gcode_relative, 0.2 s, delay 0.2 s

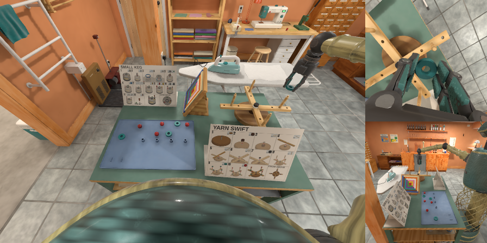R 839 -594 1082, -1 1 -100, -76 -66 0, 40. Base. Head 3 50. Camera 127 3 1564, 64 4 -77, 6 -100 0

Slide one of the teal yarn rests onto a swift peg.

G91 G1 X2.6 Y-7.1 Z-23.4 A0.2 B-0.1 C-0.1 S34.0
